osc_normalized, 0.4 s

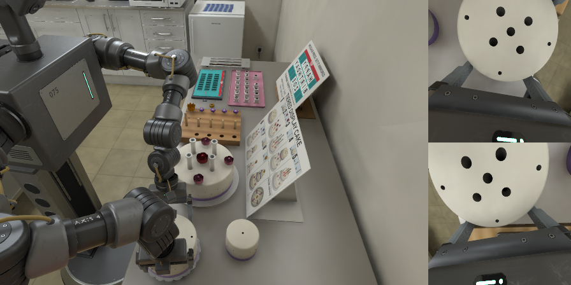R 496 -318 867, -3 10 -99, 97 26 0, 110. L 461 -183 864, 10 -36 -93, -97 -25 0, 110. Base. Camera 670 -595 1579, -13 74 -66, 98 17 0

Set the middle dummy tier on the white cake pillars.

[0.000, 0.000, 0.185, 0.000, 0.000, 0.000, -1.00, -0.003, 0.000, 0.181, -0.001, 0.000, 0.005, -1.00, 0.000, 0.000, 0.000]
